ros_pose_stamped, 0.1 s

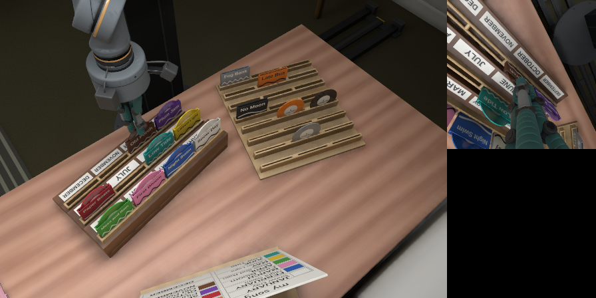R 424 -261 93, -1 1 -100, -98 -18 0, 6. Base. Camera 922 -416 764, -43 33 -84, 61 79 0
pose: {position: {x: 0.4243, y: -0.2612, z: 0.0931}, orientation: {x: -0.770, y: 0.639, z: 0.004, w: 0.000}}
gripper: {position: 0.0061}
base: {forward: 0.0000, left: 0.0000, turn_left: 0.000}

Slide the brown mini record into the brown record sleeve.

pose: {position: {x: 0.4244, y: -0.2613, z: 0.0896}, orientation: {x: -0.770, y: 0.639, z: 0.002, w: 0.001}}
gripper: {position: 0.0040}
